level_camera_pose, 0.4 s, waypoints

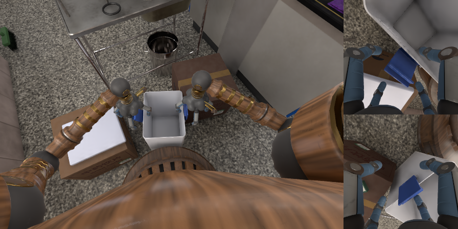R 120 808 380, 0 100 0, -100 0 -5, 133, tips 0 -79 179, 80 0 179, 0 73 179, -80 0 179. L -217 836 364, 0 100 -1, 100 0 5, 137, tips 0 78 179, 79 0 179, 0 -79 179, -79 0 179. Camera 1234, 0 92 40, 100 0 0
R530702345500600500400500495133t500500500i500500500m500500500r500500500 L446709341500600499600500505137t500500500i500500500m500500500r500500500

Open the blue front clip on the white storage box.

R539701346500600500400500495139t500501500m500506500 L440711341500600500600500505140t500502500
